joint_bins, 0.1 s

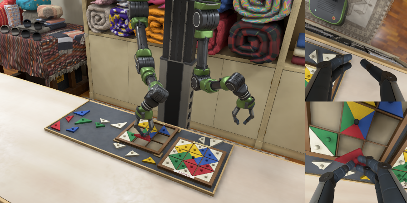R joints -40 39 55 -39 -100 -73, 595 120 989, 10 7 -99, -35 93 3, 3, tips 0 -11 145, 12 12 147, -12 5 145. L joints 48 0 120 -33 -95 -132, 299 552 1038, 0 0 -100, -28 96 0, 20, tips 0 19 146, 12 -18 146, -12 -18 146. Torso joints 753. Base. Camera 1616 678 1809, -79 -40 -48, -46 89 3

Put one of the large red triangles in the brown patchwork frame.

126 120 138 130 147 106 0 128 128 128 128 128 128 128 128 128 128 128 128 128 128 128 41 128 128 128 128 128 128 128 128 128 128 128 128 128
